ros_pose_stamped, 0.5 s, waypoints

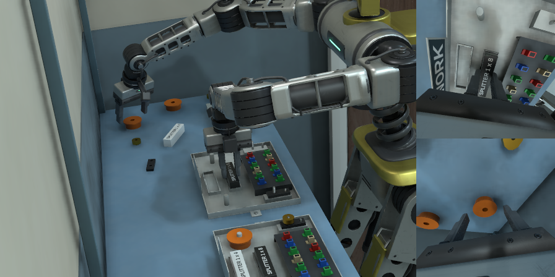R 589 -464 42, 17 -29 -94, 86 50 0, 78. L 368 -58 28, 0 0 -100, -100 1 0, 23. Base. Camera 579 1427 897, -10 -88 -46, -98 16 -10
right_pose: {position: {x: 0.5892, y: -0.4644, z: 0.0416}, orientation: {x: 0.491, y: 0.854, z: -0.086, w: 0.151}}
right_gripper: {position: 0.0777}
left_pose: {position: {x: 0.3683, y: -0.0580, z: 0.0279}, orientation: {x: 0.705, y: -0.709, z: 0.000, w: 0.000}}
left_gripper: {position: 0.0230}
base: {forward: 0.0000, left: 0.0000, turn_left: 0.000}

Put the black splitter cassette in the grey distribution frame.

right_pose: {position: {x: 0.5893, y: -0.4658, z: 0.0348}, orientation: {x: 0.491, y: 0.854, z: -0.086, w: 0.151}}
left_pose: {position: {x: 0.3684, y: -0.0580, z: 0.0266}, orientation: {x: 0.705, y: -0.709, z: 0.001, w: 0.000}}
left_gripper: {position: 0.0380}
base: {forward: -0.0001, left: 0.0000, turn_left: 0.000}
